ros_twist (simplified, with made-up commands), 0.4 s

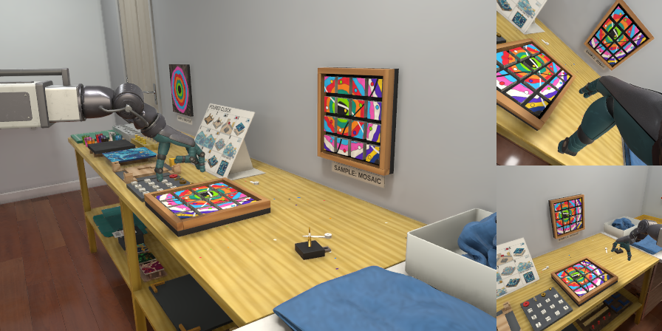R 684 50 990, 4 2 -100, 95 32 4, 93, tips 15 -10 122, 24 103 119, 6 105 123, -8 31 79, -18 32 70. Base. Camera 620 -1025 1289, 21 94 -26, 97 -23 -4

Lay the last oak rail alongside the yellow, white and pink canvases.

twist: {linear: {x: 0.027, y: -0.173, z: 0.002}, angular: {x: -0.03, y: 0.08, z: -0.01}}
gripper: {position: 0.093}
thumb: {thumb_x: 0.000, thumb_y: 0.000, thumb_z: 0.000}
index: {index_x: 0.000, index_y: 0.000, index_z: 0.000}
middle: {middle_x: 0.000, middle_y: 0.000, middle_z: 0.000}
ring: {ring_x: 0.000, ring_y: 0.000, ring_z: 0.000}
little: {little_x: 0.000, little_y: 0.000, little_z: 0.000}
cmd_vel: {linear: {x: 0.000, y: 0.000}, angular: {z: 0.000}}
